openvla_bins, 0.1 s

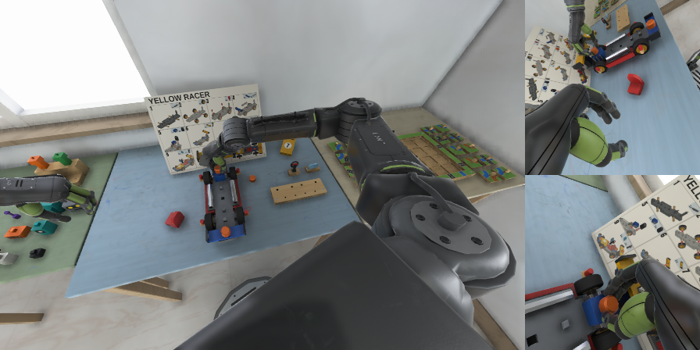R -161 -23 633, 0 62 79, -81 -46 36, 21, tips 12 30 123, 24 65 125, 6 67 125, -10 43 56, -22 42 51. L -468 96 444, -1 62 78, -84 42 -35, 33, tips 16 -23 124, 24 -70 126, 6 -71 125, -10 -41 66, -21 -39 59. Base. Camera 587, 0 -62 -78

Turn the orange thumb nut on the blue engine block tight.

129 128 128 128 128 128 15 129 132 126 128 126 127 128 126 127 128 128 128 128 128 128 128 128 128 128 128 128 86 128 128 128 128 128 128 128 128 128 128 128 128 128 128 128 128 128 128
